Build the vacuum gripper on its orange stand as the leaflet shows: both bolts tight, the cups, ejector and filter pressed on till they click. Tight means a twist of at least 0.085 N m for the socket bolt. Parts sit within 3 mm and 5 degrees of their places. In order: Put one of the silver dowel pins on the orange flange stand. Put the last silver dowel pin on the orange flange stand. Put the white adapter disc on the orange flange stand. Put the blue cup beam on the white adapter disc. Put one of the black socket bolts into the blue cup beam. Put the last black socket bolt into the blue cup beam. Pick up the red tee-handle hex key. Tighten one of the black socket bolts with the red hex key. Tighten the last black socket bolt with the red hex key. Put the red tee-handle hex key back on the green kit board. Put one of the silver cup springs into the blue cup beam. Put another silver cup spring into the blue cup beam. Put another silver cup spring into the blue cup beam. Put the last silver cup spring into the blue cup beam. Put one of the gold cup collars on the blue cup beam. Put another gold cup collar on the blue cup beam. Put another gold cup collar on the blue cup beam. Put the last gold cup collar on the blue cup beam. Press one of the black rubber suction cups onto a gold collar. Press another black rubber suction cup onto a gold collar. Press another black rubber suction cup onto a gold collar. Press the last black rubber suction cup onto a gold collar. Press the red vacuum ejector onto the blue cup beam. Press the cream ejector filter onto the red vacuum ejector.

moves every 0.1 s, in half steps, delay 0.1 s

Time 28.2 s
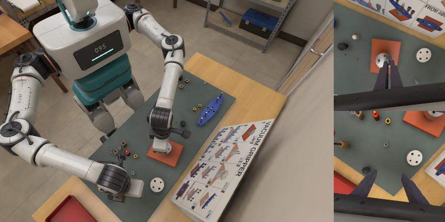C558 R468692279500600500599500487074e398621306 L498692323500600500487500401007e508622398

L500508500
L500512500
L500512500
L500510500
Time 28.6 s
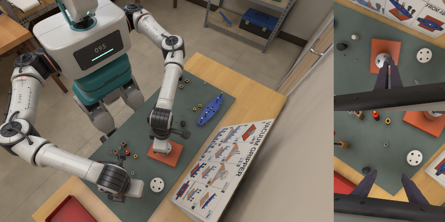C558 R468692279500600500599500487074e398621306 L498694323500600500487500401007e508623398

L502512500
L502512500
L502512500
L502510500
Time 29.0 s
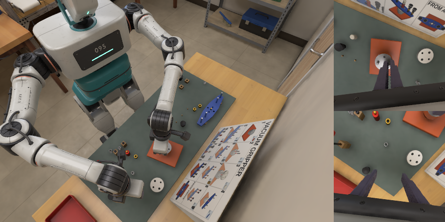C558 R468692279500600500599500487074e398621306 L498696323500600500487500401007e508624398

L502510500
hold
L502504500
hold
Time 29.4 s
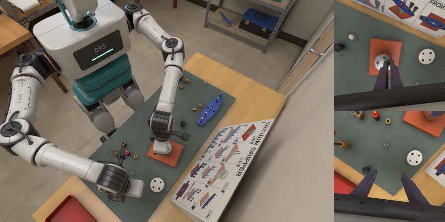C558 R468692279500600500599500487074e398621306 L498697323500600500487500401007e508625398

hold
L500500500
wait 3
L500500500500500500514
L500500500500500500513
hold
hold
